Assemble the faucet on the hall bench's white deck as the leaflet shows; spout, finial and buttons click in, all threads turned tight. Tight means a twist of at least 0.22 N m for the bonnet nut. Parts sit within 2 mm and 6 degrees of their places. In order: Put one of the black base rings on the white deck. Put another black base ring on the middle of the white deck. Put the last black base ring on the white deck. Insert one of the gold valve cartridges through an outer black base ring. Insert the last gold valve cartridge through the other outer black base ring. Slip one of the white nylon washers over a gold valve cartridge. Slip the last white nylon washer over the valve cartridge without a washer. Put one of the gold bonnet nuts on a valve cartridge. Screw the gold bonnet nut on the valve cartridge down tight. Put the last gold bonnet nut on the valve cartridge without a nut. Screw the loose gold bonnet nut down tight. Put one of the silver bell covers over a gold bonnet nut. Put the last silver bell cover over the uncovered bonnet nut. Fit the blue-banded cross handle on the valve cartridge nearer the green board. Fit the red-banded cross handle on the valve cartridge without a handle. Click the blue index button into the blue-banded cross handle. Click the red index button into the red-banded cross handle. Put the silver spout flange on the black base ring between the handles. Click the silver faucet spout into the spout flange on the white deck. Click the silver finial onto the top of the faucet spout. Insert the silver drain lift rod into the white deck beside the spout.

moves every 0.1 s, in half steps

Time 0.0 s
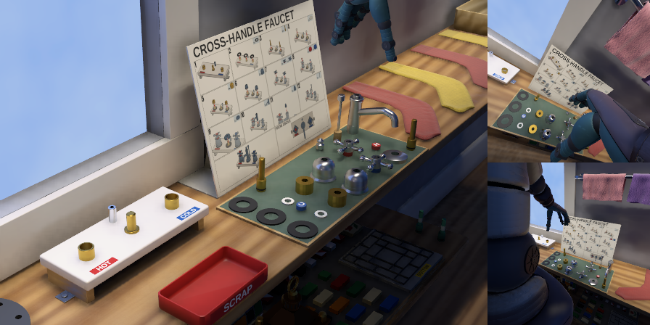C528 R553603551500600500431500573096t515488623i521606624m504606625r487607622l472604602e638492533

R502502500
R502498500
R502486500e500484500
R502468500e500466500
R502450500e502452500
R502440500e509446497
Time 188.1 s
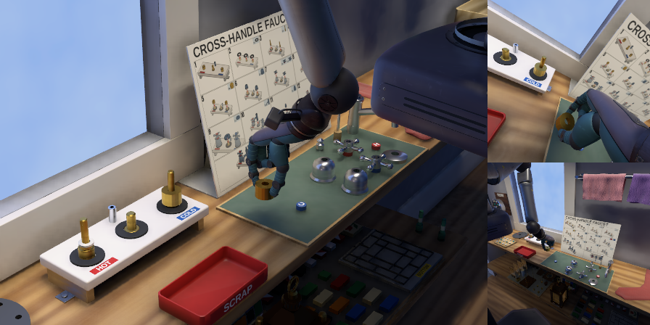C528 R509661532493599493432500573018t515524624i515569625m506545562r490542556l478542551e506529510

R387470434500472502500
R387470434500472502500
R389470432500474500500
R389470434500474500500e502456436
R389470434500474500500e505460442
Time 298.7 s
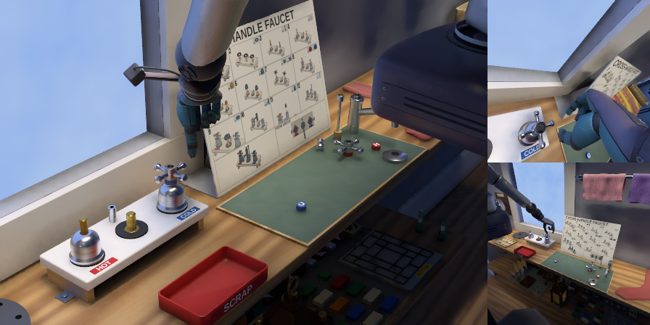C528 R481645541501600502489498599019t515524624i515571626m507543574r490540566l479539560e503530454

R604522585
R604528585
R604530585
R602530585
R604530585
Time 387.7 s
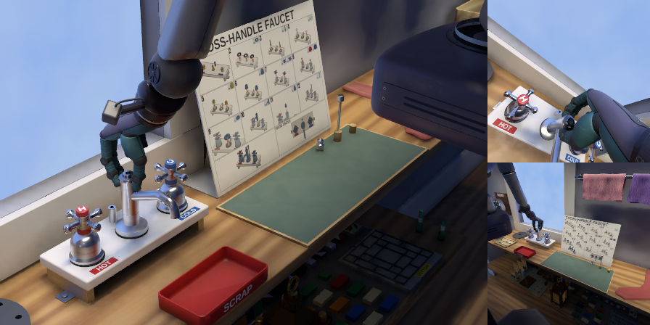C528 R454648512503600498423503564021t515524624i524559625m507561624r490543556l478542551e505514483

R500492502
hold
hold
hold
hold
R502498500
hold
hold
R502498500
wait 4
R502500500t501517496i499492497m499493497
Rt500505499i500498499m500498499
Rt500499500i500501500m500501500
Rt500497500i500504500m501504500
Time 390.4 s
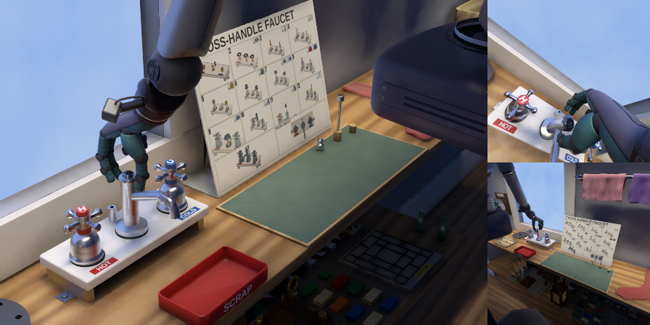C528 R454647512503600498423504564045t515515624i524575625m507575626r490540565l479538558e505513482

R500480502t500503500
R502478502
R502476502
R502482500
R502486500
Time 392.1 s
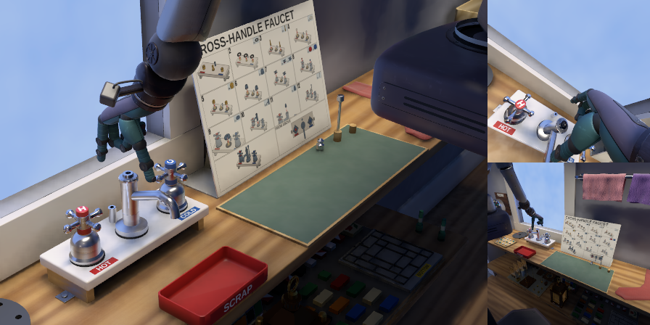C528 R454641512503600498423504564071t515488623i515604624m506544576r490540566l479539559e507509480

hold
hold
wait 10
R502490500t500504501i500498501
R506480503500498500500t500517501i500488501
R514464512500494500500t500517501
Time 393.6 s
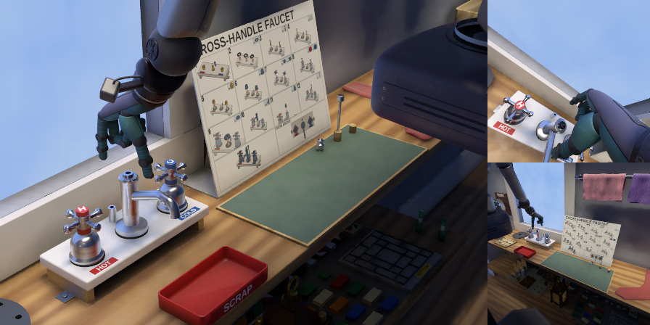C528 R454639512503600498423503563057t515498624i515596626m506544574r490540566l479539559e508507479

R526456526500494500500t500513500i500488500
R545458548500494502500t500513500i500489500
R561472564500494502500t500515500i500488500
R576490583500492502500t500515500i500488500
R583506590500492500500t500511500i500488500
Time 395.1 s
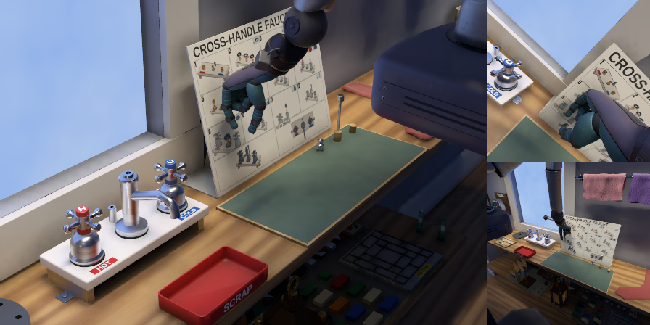C528 R504648566501600499413501549014t515527624i515567625m506543574r490540566l478539559e553511550

R585542592500494500500l501500501
R585542592500492500500
R585542590500492502500
R585542590502492502500
R585542590502494502500
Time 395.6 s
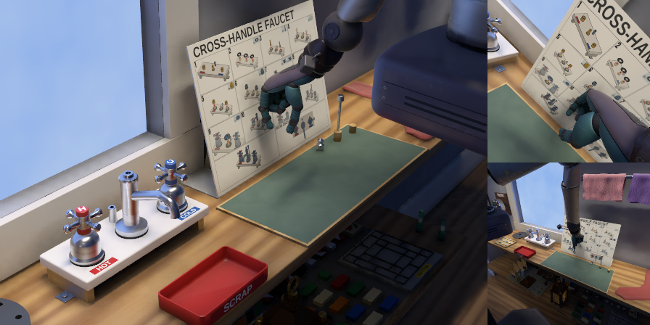C528 R520656585501600499411501545016t514525625i515568625m506543574r490540566l479539560e585527562

R585542592502494502500
R583540592502494502500e676642477
R579538587502494502500
R569536574500492502500
R557534560500492500500
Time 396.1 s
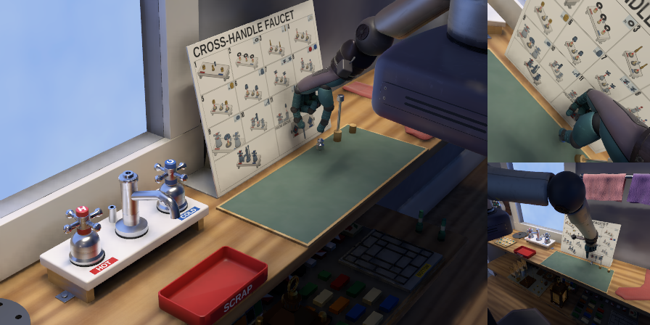C528 R538665604500600500408500540016t514525625i515568625m506543574r490540566l479539560e619556558

R542532543
R528528529502496500500
R516522515
R507514507
hold
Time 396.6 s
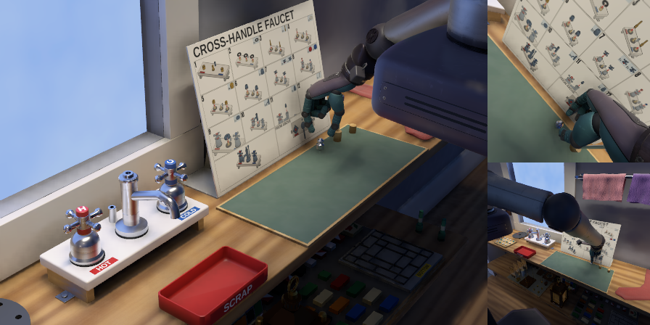C528 R544670611499600500407499537016t514525625i515568625m506543574r490540566l479539560e623568554

hold
R498502498
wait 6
R498502498
hold
hold
R500510498
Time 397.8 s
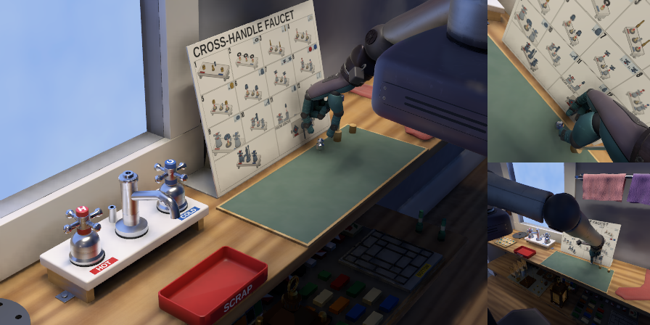C528 R544670611499600500407499537016t514525625i515568625m506543574r490540566l479539560e623568554

R500520498
R500530498
R500532498
R500528498
R500518500
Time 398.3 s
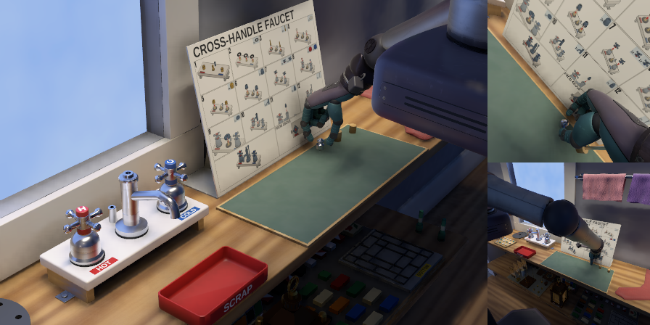C528 R544676611499600500407499537016t514525625i515568625m506543574r490540566l479539560e622573553

hold
hold
hold
Rt501507500i500495500
hold
Rt500507500i500495500
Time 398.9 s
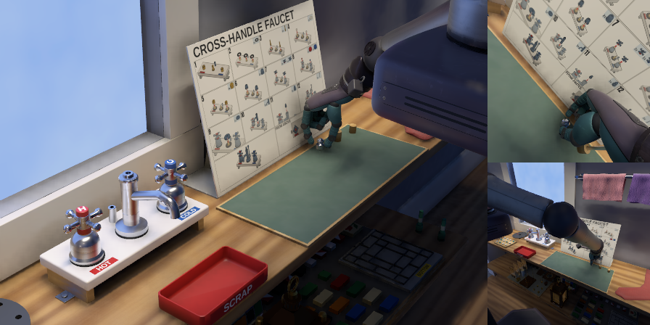C528 R544677611499600500407499537009t515530625i515565626m506543574r490540566l479539560e622574553

Rt500506500i500495500
Rt500506500i501495500
Rt500506499i501495500
Rt500503499i500498499
Rt500507498i500494498m500500499r500500499l500500499
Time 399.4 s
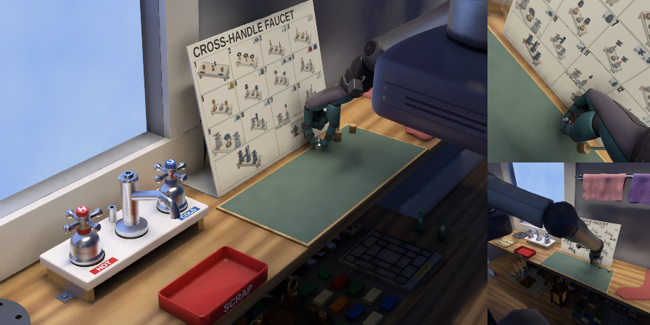C528 R544677611499600500407499537002t515535625i516561626m506543574r490540566l479539560e622574553

Rt501508497i501492497m500500497r500500497l500500497
R500500498
R498494498i501492498m500500497r500500497
R495480493t501509498i501492498m500500497r500500497l500500498
R488466486t501510497i502491497m500500497l501501498e507466505
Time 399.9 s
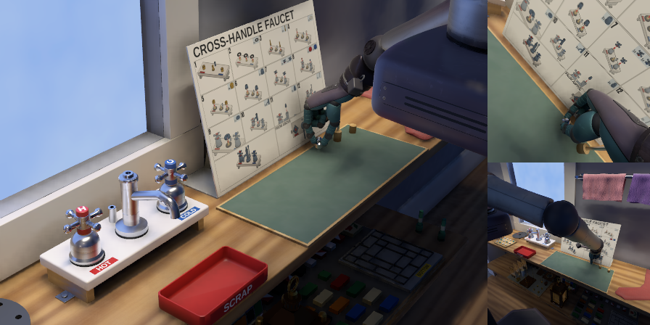C528 R544675610499600500407499537000t515536624i516559625m506544570r490540562l479539556e622572554

R471456465t501511497i502490497m500500497r500500497l501501498
R452452444t501512496i502488496m500500497r500501497l501501498
R433454423
R423458411m500500497r500501497l500500498
R418462402
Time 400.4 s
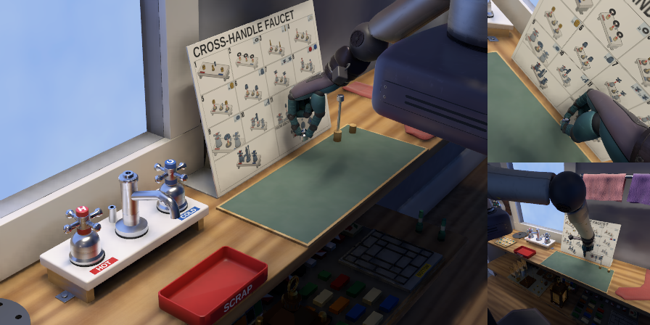C528 R533665598499600501407499537000t515537624i516559625m506544566r490541558l479541553e615553560

R417464400
R416464402498500500500m500501498r500501499l500501499
R418464404
R418464406
R418464404m500500499r499501499
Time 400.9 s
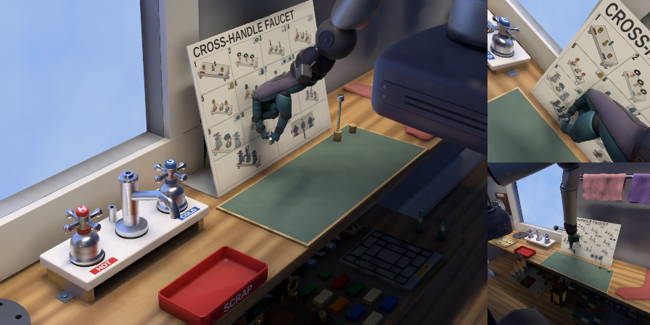C528 R514657577499600500407500537000t515537624i516559625m507545563r490542557l478542551e579527562

R416466404
R418466402
R418466404
R418464404
R416464404502500500500
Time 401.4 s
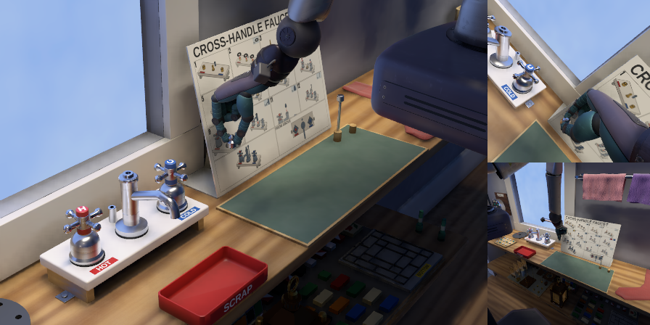C528 R495649556499600500407500537000t515537624i516559625m507545563r490542556l478542551e549515550

R416464402
R416466402
R416464402
R418464402500502500500
R418464402
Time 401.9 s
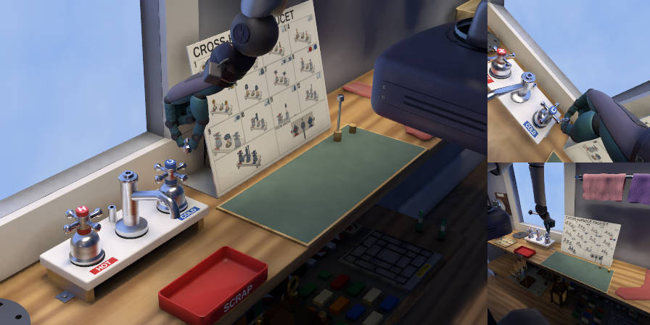C528 R476641534499600500407499538000t515537624i516559625m507545563r490542556l478542551e528506529

R420466406
R423468409
R432474420
R444482432
R457494449t502512496
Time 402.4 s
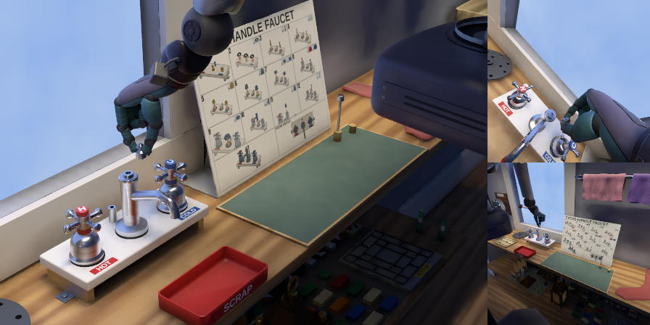C528 R459635515500600500408500538000t515537624i516559625m507545563r490542556l478542551e517501505

R473506465
R487512482
R495512493
hold
hold
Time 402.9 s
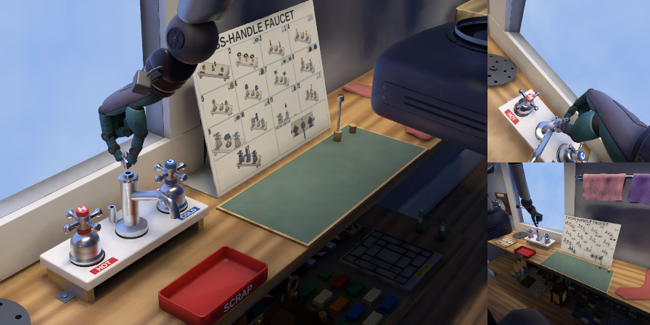C528 R455636511500600500408500538000t516537624i516559625m507545563r490542556l478542551e514503500

hold
hold
hold
R504502501
hold
hold
R504500501
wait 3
R502502498502500502500
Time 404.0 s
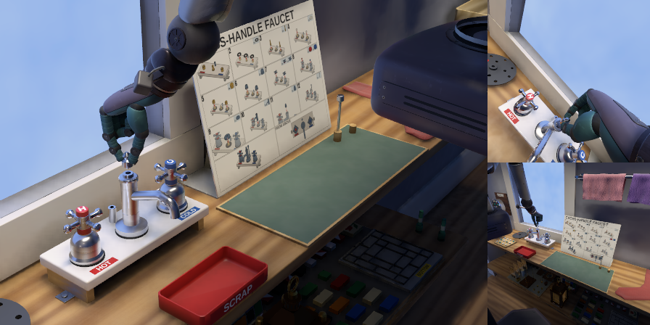C528 R455636511500600500408500538000t516537624i516559625m507545563r490542556l478542551e514503500

R502506498503500505500e499506506
R505510497503500505500e497508506
R504512499504500503500e497510506
R504510501e495508503
R502510500e497506504
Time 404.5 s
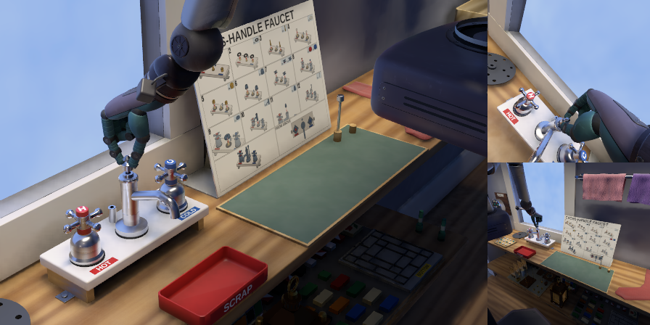C528 R455638511497600502408497538000t516537624i516559625m507545563r490542556l478542551e513505501

Re498504502
R502506500
R502504500
hold
hold
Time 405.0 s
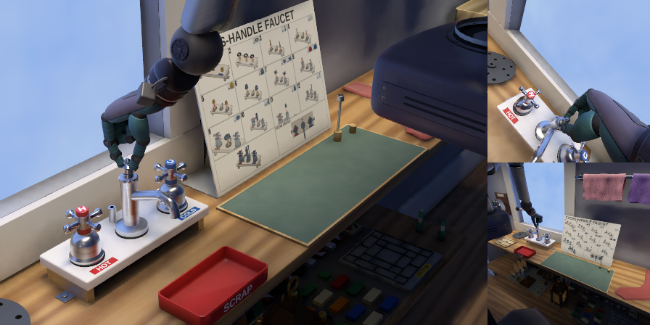C528 R455639511497600503408497538000t516537624i516559625m507545563r490542556l478542551e513506502

hold
R502502500
R502506500t503513496i502487496
R502508500
R502508500
R502512498
R502514498
R502516498
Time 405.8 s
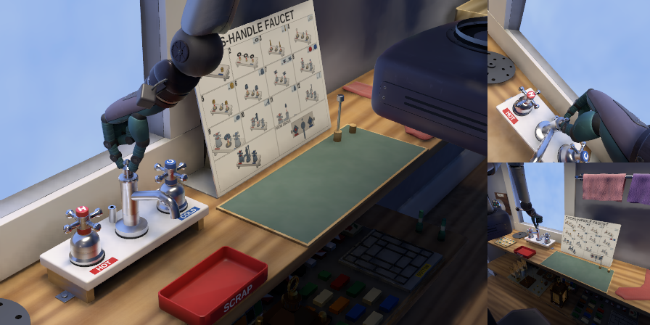C528 R455639511497600503408496538000t516537624i516558625m507545563r490542556l478542551e512506502

R504520499t501508497i500493497
R504522499t501507498i500494498m500500502r500500502l500499501
R504524501m500499503l501499502
R504526501t500508498m500499504r500499503
R504528501
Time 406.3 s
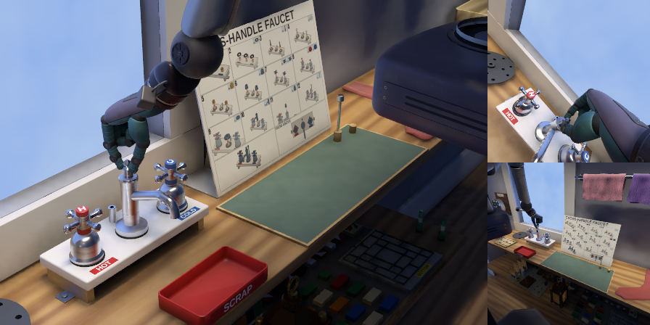C528 R455640511496600503408496538000t516536624i516558625m507544565r490542558l479541553e512507502

R504530499
R504532499
R502502500
hold
hold
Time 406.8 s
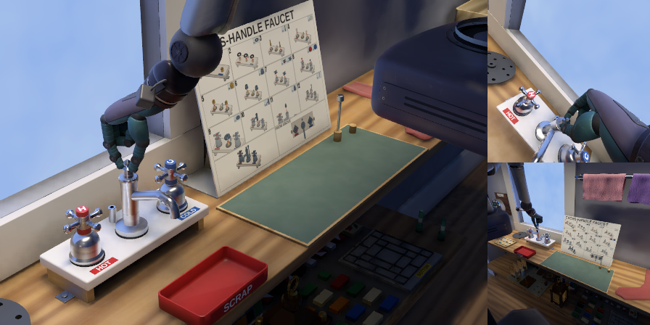C528 R455640511497600503408497538000t516536624i516559625m507544567r490541559l479541553e512506502

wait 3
R504502501
R504498501
R504496501
Rt500509497i501491497l500500501
R502496500
Rt500511496i502489496m500501499r500501499l500500499
Rt500512496i502487495m500501498r500501498
hold
Rt500513496m500500498r500501498l500501498
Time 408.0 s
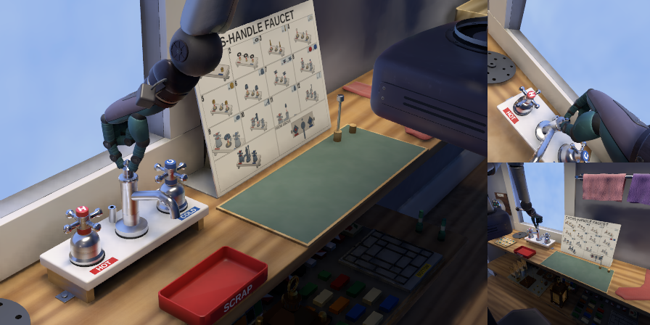C528 R455639511498600503408497538000t516537624i516559625m507545565r490542557l478541552e512506502

hold
hold
R502500500
Rm500501499r500500499
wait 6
R502500500t500509497i501491497
Rt500503499i500497499
Rt500499500i500501500
Rt500497500i500503500
Rt500494500i500505500m500500501r500500501
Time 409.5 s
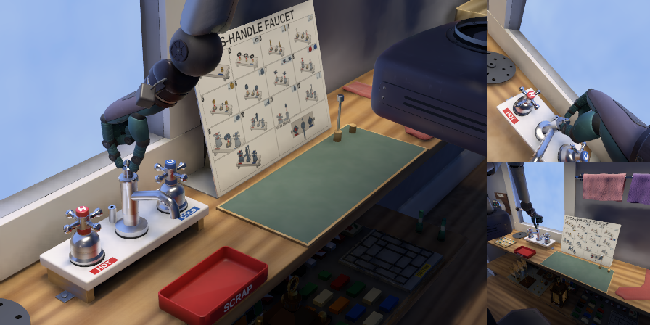C528 R455639511497600503408497538004t516534625i516561625m507546563r490543556l478542551e512506502

Rt499488500i499511500m500500502r500498503l500500503
Ri499507500m500497505r500498506l500499503
Rt500494500m500497506r500499504l501498506
Rt500499500i500499500m499499508r500500503l501499503
Ri500499500m500499504r500500502l500500503
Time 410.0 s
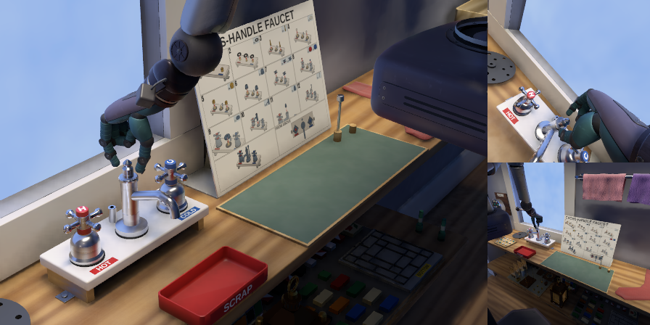C528 R455639511497600503408497538017t515524625i515569625m507543570r490541561l478540556e512506502

Rt500501500m500500502r500500502l500500502
R504496501m500501502r500500502
R504490501m500501502r500500502
R504482501r500500502l501500501
R507476505
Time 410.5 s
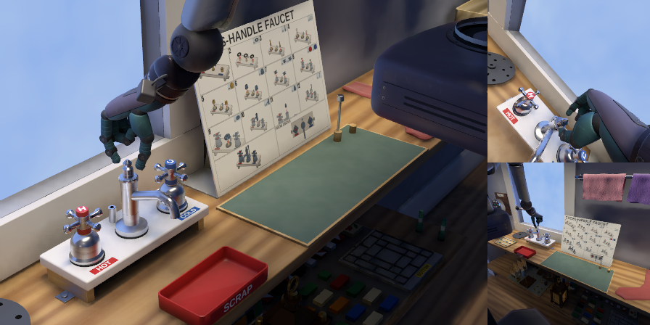C528 R455637511497600503408497538016t515525625i515569625m507543574r490541565l479540559e513505501

R519472519500504500500r500499501
R535474538500510500500r500499501l500499501
R553482561498516500500
R569494578498518500500
R581504590498520500500
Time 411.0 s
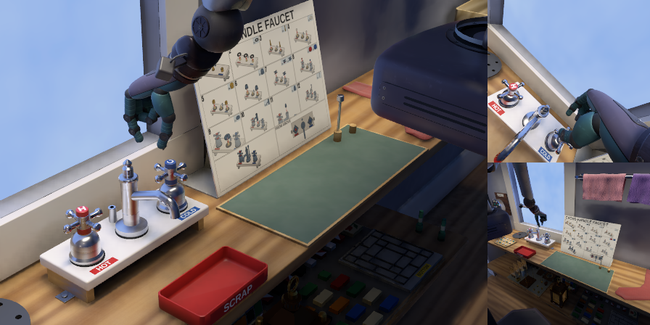C528 R465633522498600502412497546016t515525625i515568625m507543574r490540566l479539560e519499507

R584512594500522500500
R586514595500522500500
R588516595500522500500
R588516597500522500500
R588516597498522498500
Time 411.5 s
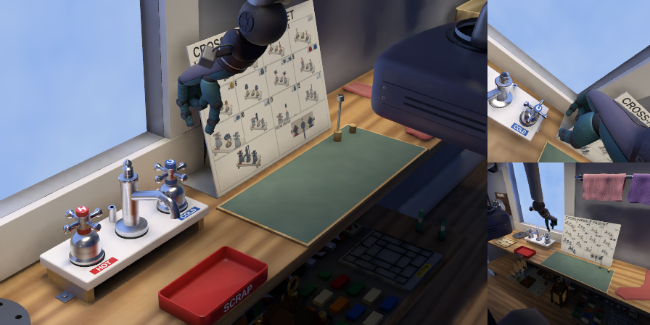C528 R484636543498600502421497561016t515525625i515568625m507543574r490540566l479539560e528500523

R586514597498522498500
R586514597500522500500
R586514595500522500500
R586514595500524500500
R586514597500522500500
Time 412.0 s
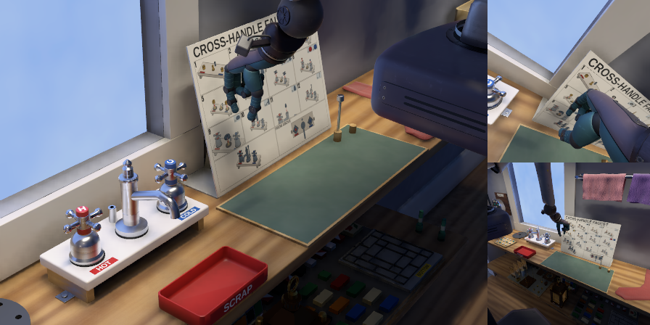C528 R503639565499600502432498574016t515525625i515568625m507543574r490540566l479539560e540502536

R586516597500522500500
R588516597500522500500
R586516595498522500500
R586514595498522500500
R586514597500522500500
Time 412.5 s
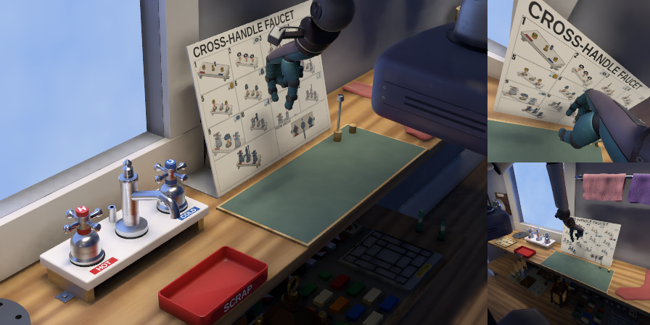C528 R523642586499600501446499584016t515525625i515568625m507543574r490540566l479539560e555506547

R586514597500522500500
R586514595500522500500
R586514595500522500500
R586514595500522498500
R583514592500524498500
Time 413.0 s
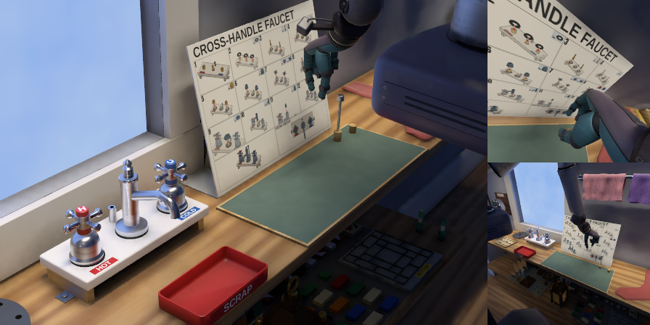C528 R542645608500600500461500592016t515525625i515568625m507543574r490540566l479539560e569511555

R578514585500522500500
R567516573500522500500
R555516561500522500500
R540516545500518500500
R526518528500514500500
